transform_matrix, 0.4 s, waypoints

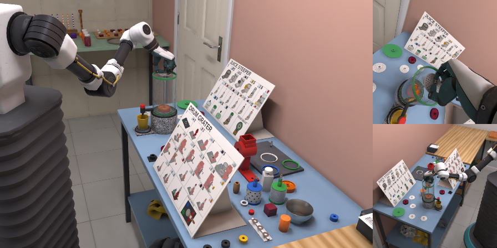R 588 -378 278, 1 -3 -100, 50 -87 3, 6, tips 18 30 106, 19 57 108, 6 45 62, -10 43 56, -22 42 51. Base. Camera -923 -819 822, 87 19 -45, 24 -97 4
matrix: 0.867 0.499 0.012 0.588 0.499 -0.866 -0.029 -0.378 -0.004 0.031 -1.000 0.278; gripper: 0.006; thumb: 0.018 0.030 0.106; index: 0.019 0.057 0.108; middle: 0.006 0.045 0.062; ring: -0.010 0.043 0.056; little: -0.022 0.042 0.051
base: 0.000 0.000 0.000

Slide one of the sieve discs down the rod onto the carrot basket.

matrix: 0.866 0.499 0.012 0.588 0.499 -0.866 -0.029 -0.379 -0.004 0.031 -0.999 0.253; gripper: 0.005; little: -0.021 0.041 0.052
